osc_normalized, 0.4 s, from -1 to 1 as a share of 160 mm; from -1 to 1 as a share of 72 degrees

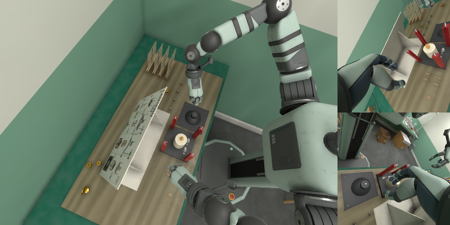R 421 -201 221, -2 -2 -100, -35 94 -1, 27, tips 13 19 104, 20 60 105, 5 59 105, -8 34 56. L 455 140 290, 1 0 -100, -78 63 0, 39, tips 13 -14 104, 20 -66 105, 6 -66 105, -8 -34 55. Base. Camera 540 168 880, -2 -39 -92, -99 -14 8

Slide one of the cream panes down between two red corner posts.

[0.153, -0.333, -0.020, 0.001, -0.004, -0.339, 0.31, 0.000, 0.000, 0.000, 0.000, 0.000, 0.000, 0.000, 0.000, 0.000, 0.000, 0.000, 0.000, 0.000, -0.002, 0.001, 0.000, 0.000, 0.000, 0.02, 0.000, 0.000, 0.000, 0.000, 0.000, 0.000, 0.000, 0.000, 0.000, 0.000, 0.000, 0.000, 0.000, 0.000, 0.000]
